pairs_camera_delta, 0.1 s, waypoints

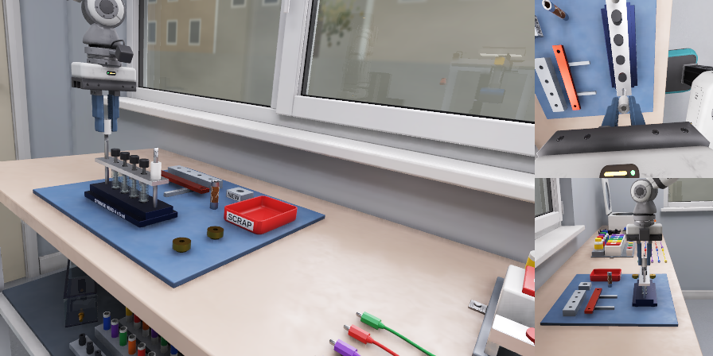R -335 -109 730, -10 96 26, -62 15 -77, 17. Base. Camera 284, 10 -96 -26

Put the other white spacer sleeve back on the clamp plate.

position x=-2 y=+17 z=+4 rotation rx=-0.1 ry=-0.1 rz=-0.6 grip=-5 | base forward=+0 left=+0 turn_left=+0.0
